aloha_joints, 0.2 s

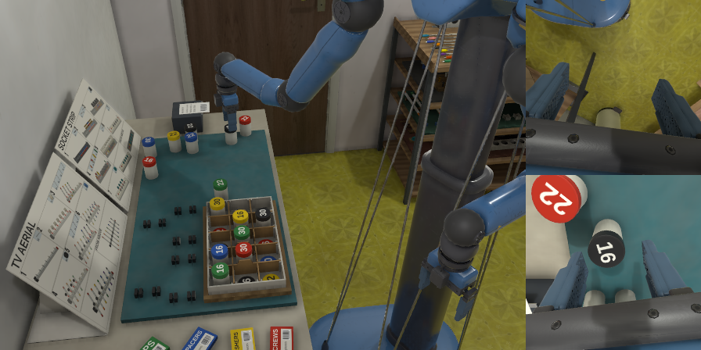R joints 84 27 67 0 -95 -66, 135 -731 104, 1 1 -100, 31 95 1, 62. L joints -3 -45 138 0 -93 0, 169 210 117, 0 0 -100, 5 100 0, 94. Torso joints 831. Base. Camera 885 564 1042, -44 -65 -62, -81 58 -3
[-0.051, -0.780, 2.402, 0.002, -1.626, -0.003, 1.00, 1.468, 0.478, 1.172, 0.009, -1.656, -1.147, 0.66, 0.831, 0.000, 0.000, 0.000]

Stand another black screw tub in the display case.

[-0.047, -0.779, 2.401, 0.002, -1.627, -0.007, 1.00, 1.471, 0.497, 1.142, -0.001, -1.642, -1.167, 0.66, 0.831, 0.000, 0.000, 0.000]
